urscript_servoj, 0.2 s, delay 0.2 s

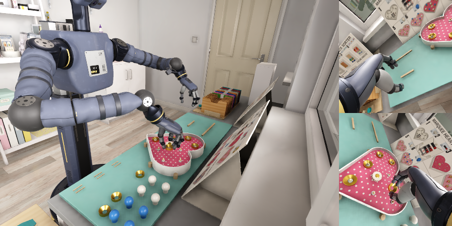R joints 62 43 -71 99 60 -57 17, 574 -129 87, -1 0 -100, 79 61 -1, 24, tips 16 26 124, 24 66 125, 6 64 125, -10 42 56, -22 42 51. L joints 54 61 -56 119 50 -72 45, 522 245 142, 0 1 -100, -99 16 0, 56, tips 15 -11 124, 24 -82 126, 6 -82 125, -10 -40 66, -22 -39 59. Torso joints 646. Base. Camera 804 -716 489, -35 85 -39, 92 40 6
servoj([1.0848, 0.7568, -1.2316, 1.7344, 1.0531, -0.9991, 0.3029]) # right
rq_move(191) # right
set_thumb([0.016, 0.026, 0.124]) # right
set_index([0.024, 0.066, 0.125]) # right
set_middle([0.006, 0.064, 0.125]) # right
set_ring([-0.010, 0.042, 0.056]) # right
set_little([-0.022, 0.042, 0.051]) # right
servoj([0.9379, 1.0659, -0.9765, 2.0846, 0.8813, -1.2612, 0.7792]) # left
rq_move(106) # left
set_thumb([0.015, -0.011, 0.124]) # left
set_index([0.024, -0.082, 0.126]) # left
set_middle([0.006, -0.082, 0.125]) # left
set_ring([-0.010, -0.040, 0.066]) # left
set_little([-0.022, -0.039, 0.059]) # left
set_torso([0.646])
set_base([0.000, 0.000, 0.0000])

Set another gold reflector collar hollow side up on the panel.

servoj([1.1224, 0.5943, -1.2609, 1.5824, 1.0282, -0.9989, 0.3026]) # right
rq_move(231) # right
set_thumb([0.016, 0.037, 0.122]) # right
set_index([0.023, 0.061, 0.124]) # right
set_middle([0.006, 0.059, 0.123]) # right
set_ring([-0.010, 0.043, 0.055]) # right
set_little([-0.021, 0.042, 0.051]) # right
servoj([0.9352, 1.0655, -0.9777, 2.0846, 0.8786, -1.2586, 0.7805]) # left
rq_move(107) # left
set_ring([-0.010, -0.041, 0.066]) # left
set_little([-0.021, -0.039, 0.059]) # left
set_torso([0.648])
set_base([0.000, 0.000, 0.0003])
